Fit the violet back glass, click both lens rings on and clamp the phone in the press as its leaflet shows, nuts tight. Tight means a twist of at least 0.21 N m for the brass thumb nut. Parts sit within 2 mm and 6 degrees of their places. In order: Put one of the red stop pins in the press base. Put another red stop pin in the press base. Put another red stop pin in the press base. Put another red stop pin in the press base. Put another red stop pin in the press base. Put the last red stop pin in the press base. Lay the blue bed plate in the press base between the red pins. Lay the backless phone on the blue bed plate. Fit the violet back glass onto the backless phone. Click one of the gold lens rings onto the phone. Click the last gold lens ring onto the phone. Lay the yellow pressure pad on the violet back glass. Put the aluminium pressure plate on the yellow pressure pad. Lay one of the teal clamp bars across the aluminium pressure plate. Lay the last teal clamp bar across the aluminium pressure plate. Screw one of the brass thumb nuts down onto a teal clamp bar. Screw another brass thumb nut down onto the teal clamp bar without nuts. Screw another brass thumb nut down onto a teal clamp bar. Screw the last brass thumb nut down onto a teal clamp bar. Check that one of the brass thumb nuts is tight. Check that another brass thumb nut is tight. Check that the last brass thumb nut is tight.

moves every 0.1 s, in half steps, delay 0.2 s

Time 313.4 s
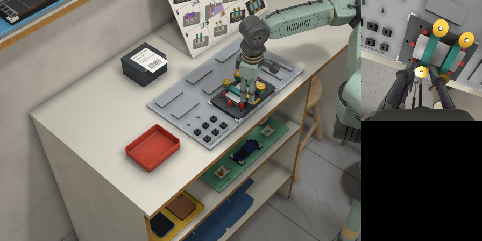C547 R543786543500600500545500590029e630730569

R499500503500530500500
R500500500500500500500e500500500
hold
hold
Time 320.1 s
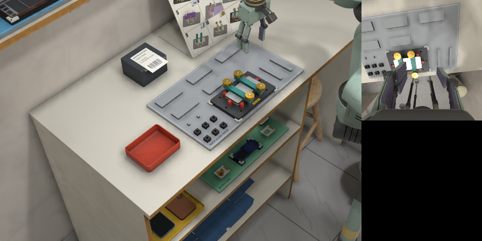C547 R547758574500600500578500562070e633722565

hold
hold
hold
hold
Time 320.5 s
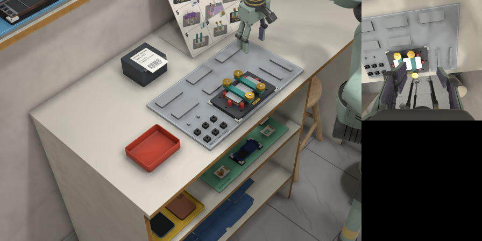C547 R547758574500600500578500562070e633722565

done
